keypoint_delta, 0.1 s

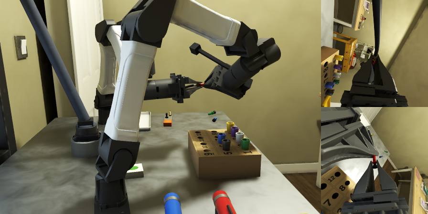R 135 146 881, -22 49 84, 41 -73 54, 13. L 115 155 912, 98 -3 18, -5 -99 13, 11. Camera 340, -1 24 97, 100 3 0

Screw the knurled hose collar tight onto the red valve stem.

R500500500503490506494505495 L499504500499494499501485503
